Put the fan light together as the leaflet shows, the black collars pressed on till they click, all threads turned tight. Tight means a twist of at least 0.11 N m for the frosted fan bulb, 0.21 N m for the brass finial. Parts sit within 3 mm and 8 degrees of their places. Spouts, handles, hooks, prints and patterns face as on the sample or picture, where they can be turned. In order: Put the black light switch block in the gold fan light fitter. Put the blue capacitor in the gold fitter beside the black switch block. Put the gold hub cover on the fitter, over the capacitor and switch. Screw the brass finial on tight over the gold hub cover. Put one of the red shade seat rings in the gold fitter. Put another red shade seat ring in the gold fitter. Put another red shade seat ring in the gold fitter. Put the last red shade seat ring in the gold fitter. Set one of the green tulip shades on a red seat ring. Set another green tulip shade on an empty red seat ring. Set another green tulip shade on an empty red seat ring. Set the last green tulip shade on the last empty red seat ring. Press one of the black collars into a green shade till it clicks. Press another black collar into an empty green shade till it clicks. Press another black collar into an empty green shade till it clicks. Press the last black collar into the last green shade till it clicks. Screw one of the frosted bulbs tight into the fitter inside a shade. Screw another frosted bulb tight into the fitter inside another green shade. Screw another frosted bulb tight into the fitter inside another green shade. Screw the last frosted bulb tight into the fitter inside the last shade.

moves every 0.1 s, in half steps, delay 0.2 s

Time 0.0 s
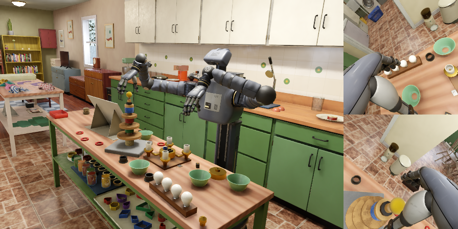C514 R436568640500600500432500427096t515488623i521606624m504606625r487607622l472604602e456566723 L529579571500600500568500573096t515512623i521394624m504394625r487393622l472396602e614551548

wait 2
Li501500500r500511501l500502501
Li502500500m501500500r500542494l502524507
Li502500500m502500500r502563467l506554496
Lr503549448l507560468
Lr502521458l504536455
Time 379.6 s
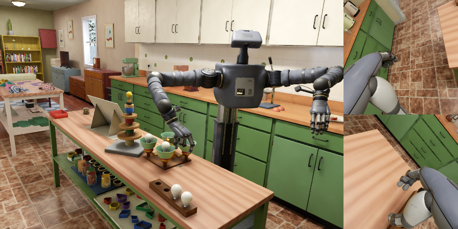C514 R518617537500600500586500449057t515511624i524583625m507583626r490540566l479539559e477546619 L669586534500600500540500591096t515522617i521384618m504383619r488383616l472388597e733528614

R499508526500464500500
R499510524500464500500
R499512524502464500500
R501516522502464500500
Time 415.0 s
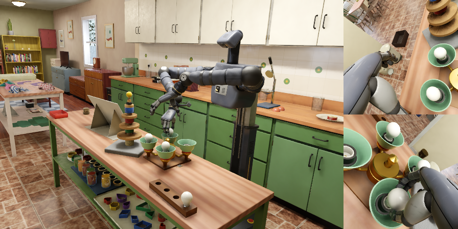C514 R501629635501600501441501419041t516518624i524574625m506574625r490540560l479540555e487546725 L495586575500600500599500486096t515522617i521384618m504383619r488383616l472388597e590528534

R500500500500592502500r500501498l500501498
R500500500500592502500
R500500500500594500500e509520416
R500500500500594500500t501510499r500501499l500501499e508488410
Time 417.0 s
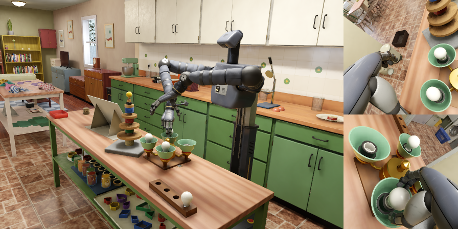C514 R501629636500600501491501400052t515513625i524580626m506580625r490540565l478539558e487531719 L495585575500600500599500486096t515522617i521384618m504383619r488383616l472388597e590528534

Rt500504500i500495500m500495500
Rt500499500i500494500m500495500
Rt500503499i500498499m500498499
Rt501508499i499496499m500497499r500501498l501500498
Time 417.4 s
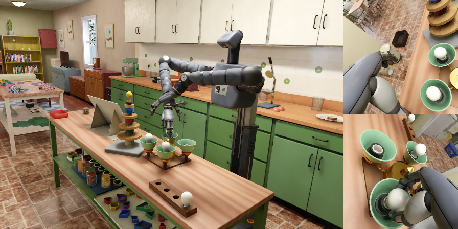C514 R501629635500600500501500400043t515516625i524575626m506575626r490540566l478539559e488525716 L495586575500600500599500486096t515522617i521384618m504383619r488383616l472388597e590528534

R502502500500526500500t501512498i499496499m500496498r500500497
R502502500500560500500t501510499r500500497l501500497e491606574
R500500502500584500500t501512498i500495499m500496499r500500497
R498498502500592500500m500495499r500500497l500500498
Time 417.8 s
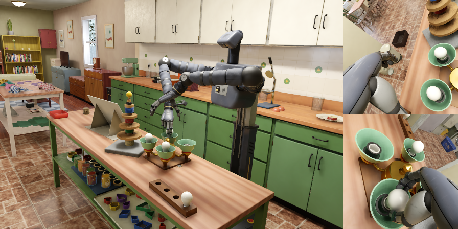C514 R501629635500600501488501401042t514517624i524573625m506574625r490540563l479539557e488529718 L495586574500600500599500486096t515522617i521384618m504383619r488383616l472388597e590528534

R498498500498594500500t502509499r500500497l500500498
R500500498498594502500t501509499i499493499m500493499r500500497l500501498e496550448
R500498498500594502500m500494499r500501497l500501498
R500498500500594500500
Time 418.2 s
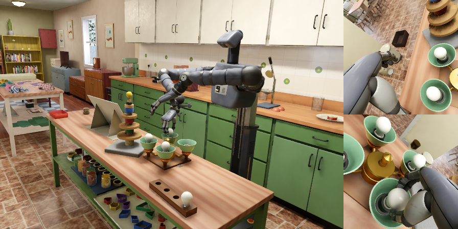C514 R501629635501600500429500429041t515518624i524574625m506574625r491540560l479540554e487549723 L495586574500600500599500486096t515522617i521384618m504383619r488383616l472388597e590527534

R500500500500594500500i499495499l500501498
R502500500502594502500r499501499e509526414
R502500498502592500500e508492408
R500500498502592500500m500496499e510468408
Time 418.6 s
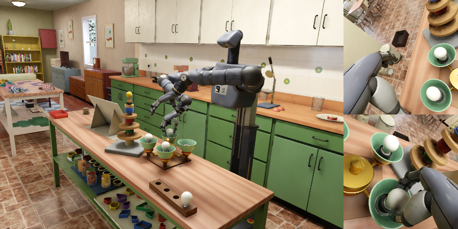C514 R501629635501600499400501491041t515517624i524573625m507573625r491541557l478541552e487559708 L495586575500600500599500486096t515522617i521384618m504383619r488383616l472388597e590528534

R500498500502572500500t501505500i500498500m500498500e509462430
R500498500502538500500t501500500i500501500m501500500r501500500
R500498500500486500500t501498500i500501500m500501500e498462492
R500498500500434500500t501497500i500503500m500502500
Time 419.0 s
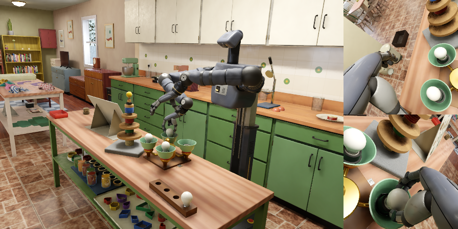C514 R501629635500600500411500546042t514517625i524574625m507574626r490541557l478541552e489555691 L495586574500600500599500486096t515522617i521384618m504383619r488383616l472388597e590528534

R500500500500400500500t500496500i500504500m500503500e484454555
R500500500500390500500t500495500i500505500m500506500r499499502l500499502
R500500502500390500500t500498500i500504500m500505499r499499504l500499504
R500498502500390500500l500499503
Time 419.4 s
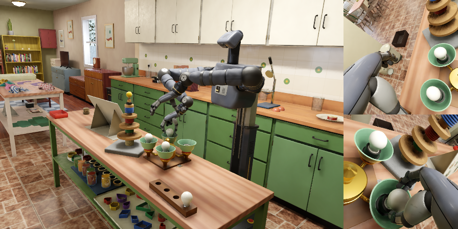C514 R501629635500600500400500497050t515513625i524578625m507577626r491541557l478541552e488547695 L495586574500600500599500486096t515522617i521384618m504383619r488383616l472388597e590528534

R502500502500392498500t500501500r500500506l501498503e498476598
R502500502500394498500r500500504l501498503e502502608
R498500502498394500500r500501503
R498500500498394500500r500500502l500500502
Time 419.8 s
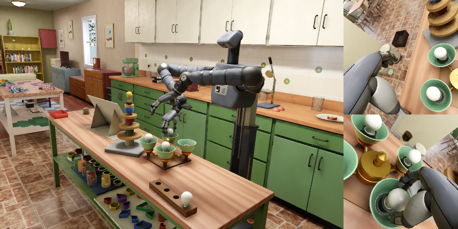C514 R501629635500600501432501427054t515512624i524581625m507582625r490540563l479539556e486539712 L495586574500600500599500486096t515522617i521384618m504383619r488383616l472388597e590528534

R498498498498412500500t500505500i500495500m499495500l500501502e507426480
R498496496498450498500
R498498498498482498500t500505500i500495500m500495500e502482494
Rt500504500i500495500m500496500
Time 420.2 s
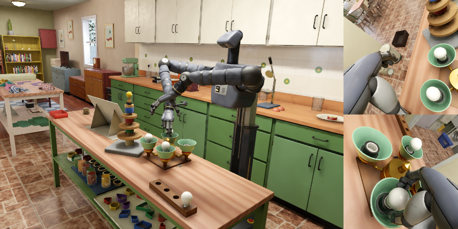C514 R501629635499600500493500400049t515515625i524578625m506579625r490540566l479539559e487530719 L495586575500600500599500486096t515522617i521384618m504383619r488383616l472388597e590528534

R498500502t500499500i500495500m500496500
Rt499500500i499499500m500500501
Rt500505499i499497499m500498499
R502500500502516500500t500510499i499495499m500496499r500500497l500500497
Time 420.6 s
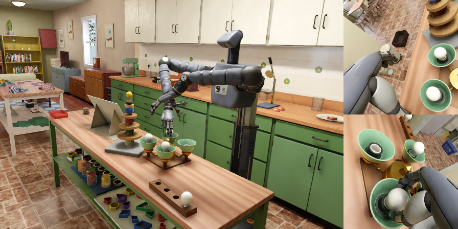C514 R501629635500600499497499400044t515516625i525575626m506575625r490540566l479539559e488528718 L495586575500600500599500486096t515522617i521384618m504383619r488383616l472388597e590527534

R502500500502552500500t501511498i499495499l501500497
R500500502500582500500t501511498i499494499m500496499r500500497e496600544
R498500502498598500500m500496499r500500497l501501498
R498500500500606502500m500495499l501500498e496572462
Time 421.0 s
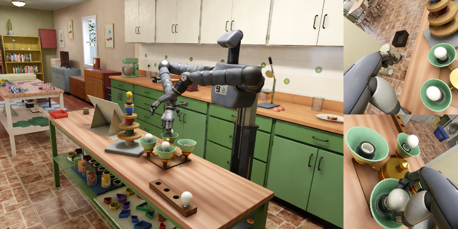C514 R501629635500600501473501404041t514518624i524574625m506575625r490540563l479539557e487535722 L495586574500600500599500486096t515522617i521384618m504383619r488383616l472388597e590528534

R500498498500608502500i499493499r500500497l500500498
R500498498500606502500t500509499r500500497l500500498
R498500500500606500500
R500500500500606500500t502510499r500501498l500501498e510538408
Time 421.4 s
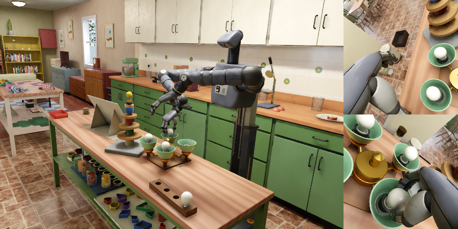C514 R501629635501600500414500449041t515518624i524574625m506574625r490540560l479540554e486551718 L495586574500600500599500486096t515522617i521384618m504383619r488383616l472388597e590528534

R502500500502606500500e512502397
R502498500502598502500t501508499i500497499m500498499e512468399
R500498500502564502500t500502500i500499500m500499500r500499500l500499501e507464436
R500498500502518500500t500499500i500501500m500501500r500499501e503464470
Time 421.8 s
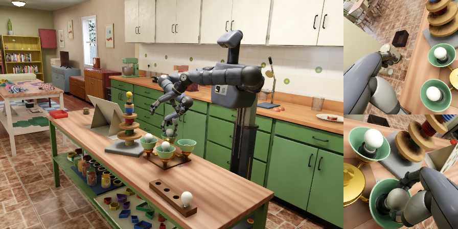C514 R501629635501600499403501524041t515517624i524574625m506574625r490541558l479541552e488558699 L495586575500600500599500486096t515522617i521384618m504383619r488383616l472388597e590528534

R498498500500458500500t500497500i500502500m500502500
R498500500500414500500t500496500i500503500m500503500
R500500502500394500500t500495500i500505500m500504500e485462571
R500498502500392500500m500504500r500500503l500500503
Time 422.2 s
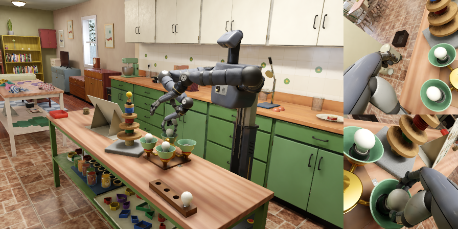C514 R501629635500600500402500521046t514515624i524576625m506576625r491540559l478540553e489550691 L495586574500600500599500486096t515522617i521384618m504383619r488383616l472388597e590527534

R500498502500392500500t501499500i500503500m500503500r500500504
R502500500500390498500r500500503l501499503e498470594
R502500502500390498500r500500502l501499503e504500606
R500500502500392500500r500500502l500500502e505490588
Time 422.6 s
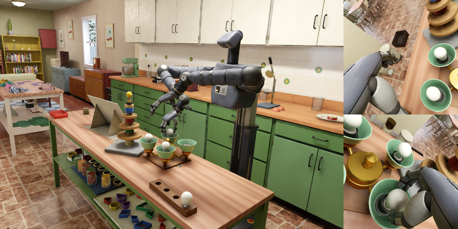C514 R501629635500600500416500445054t515511624i524581625m506581625r491540562l478539556e486541707 L495586575500600500599500486096t515522617i521384618m504383619r488383616l472388597e590528534

R500500502498396500500r500500502l500500502
R500500500498402498500t500504500i500496500m500497500r499501503
R498498498498434498500t500505500i500495500m500495500e507432466
R494494496498470500500t500505500i500495500m500495500
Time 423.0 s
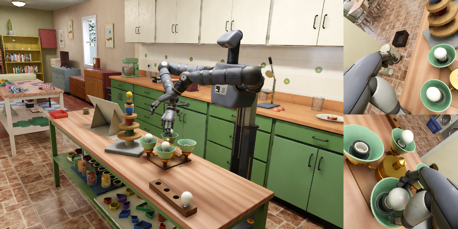C514 R501630636500600501479501402054t515512624i524581625m506581625r491540564l479539559e487536722 L495585575500600500599500486096t515522617i521384618m504383619r488383616l472388597e590527534

Rt500504500i500495500m500495500
R498500502500498500500t500499500i500495500m500495500
Rt499500500i499500500m500499500
Rt500505499i499498499m500498499r500500499
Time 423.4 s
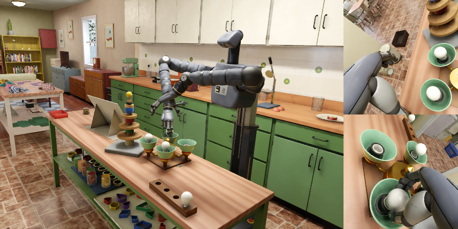C514 R501629635500600500501500400044t515516625i524575625m506575625r490540566l479539559e488527717 L495586574500600500599500486096t515522617i521384618m504383619r488383616l472388597e590528534

R500500500500504500500t500510499i499495499m500496499r500500497l501501498
R502502500500530500500t501510499m500495499
R502502500500564500500t501510499i500494500m500495499r500500497l501500497e495614570
R500500502500584500500t502511499i500496500r500500497l501500498
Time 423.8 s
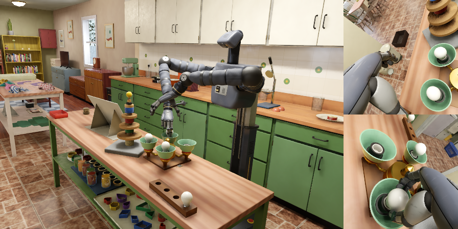C514 R501629635500600500498500400043t515516624i524574625m506574625r490540564l479539558e488527717 L495586574500600500599500486096t515522617i521384618m504383619r488383616l472388597e590528534

R498500502500592500500l500500498
R500500500500594500500i499494499m500494499r500500497l500500498
R500500500500596502500l500500498e498554444
R500500500500594502500r500501497l500501498e497540426
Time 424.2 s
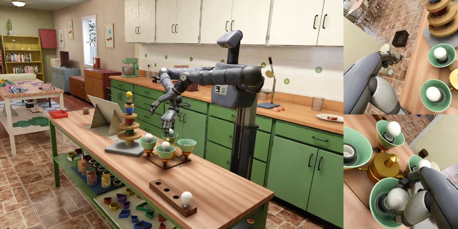C514 R501629635501600501441501419042t515517624i524574626m506574625r490540561l479539555e487548725 L495586575500600500599500486096t515522617i521384618m504383619r488383616l472388597e590528534

R500500500500594502500
R500500498500592500500
R502500498500592500500i499495499m500496498r500501498l500501498e511526416
R502500500502594500500e508492410
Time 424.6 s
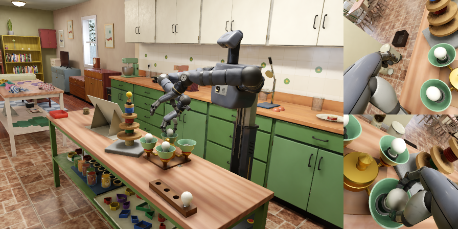C514 R501629635500600500403500475042t515517625i524574626m506574626r490541558l478540553e487558712 L495586575500600500599500486096t515522617i521384618m504383619r488383616l472388597e590528534

R500500498502592500500t501509499m500496499e508468410
R500500498502568502500t500504500i500498500m500498500l500500501e507468434
R500498500502534502500t500499500i500501500m500500501r500500501e505476464
R500500500500486500500t501498500i500502500m500501500e498462490
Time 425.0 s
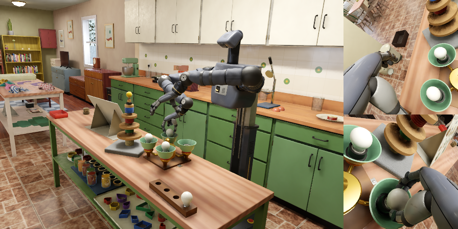C514 R501630635500600500408500540042t514517625i524574625m506574625r490542557l478541551e489558695 L495586575500600500599500486096t515522617i521384618m504383619r488383616l472388597e590528534

R500500500500440500500t501497500i500503500m500502500
R500498500500414500500t501496500i500504500m500504500
R500500502500408498500t500496500i500505500m500506500r500499502l501499502e486468563
R500500500500406500500t500498500r500497503l501498503
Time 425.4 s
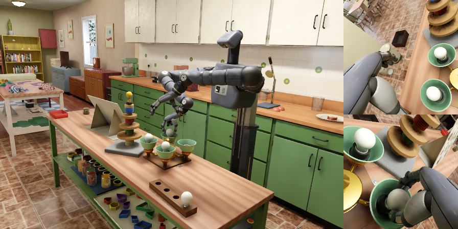C514 R501630635500600500402500521047t515514625i524577626m506576626r490542558l478541552e489551692 L495586575500600500599500486096t515522617i521384618m504383619r488383616l472388597e590528534

R500498500500406500500r500499506l500499502
R500498500500408500500t500501500l501498503
R500500502500408498500l501499503e499478584
R502500502500408498500r500500502e504504592
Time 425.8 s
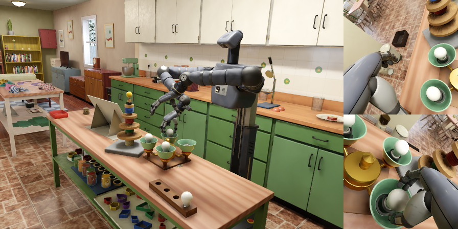C514 R501630635500600501411500454055t515511625i524581625m506582626r490540562l478539555e486543705 L495586575500600500599500486096t515522617i521384618m504383619r488383616l472388597e590528534

R498500502498410500500t500502500i500498500m500498500r500500502l500501503e508518590
R496500502498432500500t500505500i500495500m500494500e506516562
R496498498498464498500 Le498504500
R500500498498488498500t500505500i500495500m500494500
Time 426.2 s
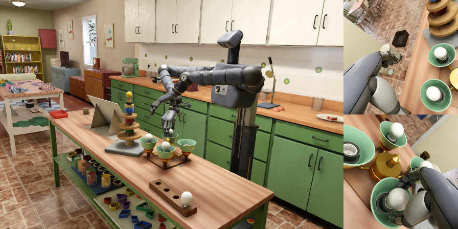C514 R501630635499600501458500409052t515513625i524580625m506581626r490540565l479539559e487542722 L495586575500600500599500486096t515522617i521384618m504383619r488383616l472388597e590528534

Rt500504500i500495500m500494500
Rt500499500i500494500m500497500
Rt501504499i499499500m500498499
Rt501510498i499498499m500497498r500500498l500500498
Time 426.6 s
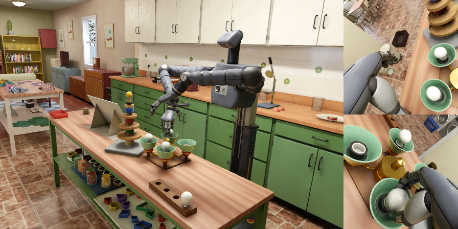C514 R501630635500600500468500405043t514516625i524575626m506574626r490540566l479539560e487542726 L495586574500600500599500486096t515522617i521384618m504383619r488383616l472388597e590528534

Rt501512498i499496499m500496498r500500497
Rt501510499m500495499r500500497l501500497
Rt501510499i499494499m500494499r500500497
Rr500500497l501501498
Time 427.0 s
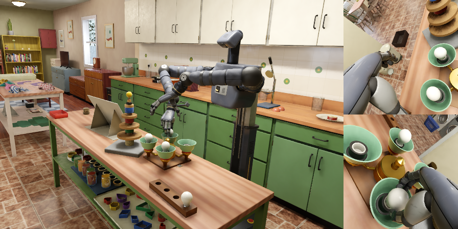C514 R501630635500600500467500406042t515518624i524575625m506575625r490540564l479539558e487542726 L495586575500600500599500486096t515522617i521384618m504383619r488383616l472388597e590528534

Rr500500497l500500498
hold
Rr500501497l500500498
R500500502500514500500t501514498i500493499m500493498l500501498
R500500502502552500500t501518497i499491499m499491498l500501498
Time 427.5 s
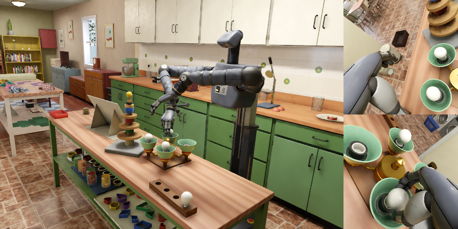C514 R501630635500600500467500406041t515518624i524575625m506574626r490540560l479540555e487542726 L495586575500600500599500486096t515522617i521384618m504383619r488383616l472388597e590528534

R500500500502590500500m499491497r499501498l500501498
R500500500500606500500i499490498m500490497
R500500500500610502500m500490497r500501499l500501499
R500500500500610502500
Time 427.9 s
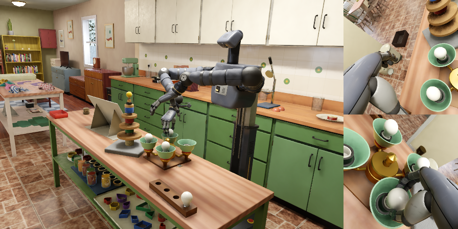C514 R501630635501600501437501423040t515519624i524574626m506574626r490541557l479541552e487550724 L495586575500600500599500486096t515522617i521384618m504383619r488383616l472388597e590528534

R500500502502610502500t505518496r500502499e508536402
R500498502502610500500t509518497e508498396
R500496498502598502500t508511499i498495499m500494498r500501500e508472402
R500494496500562502500t503501500i499499500m500500501r500499500e507466432
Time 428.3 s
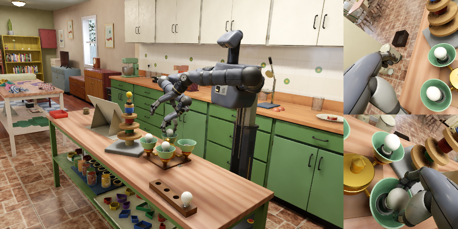C514 R501630636501600500400501491038t507520624i525573625m506573625r490542556l478542551e488561706 L495586575500600500599500486096t515522617i521384618m504383619r488383616l472388597e590528534

R498494494500514502500t502497501i500501500m500504501e501462470
R498494496500458500500t502496500i500502500m500504500r500499500
R498496498500428500500t501496500i500503500m500504500e487452535
R500498502500444500500t501495500i500505500m500505500r500499501l500499501
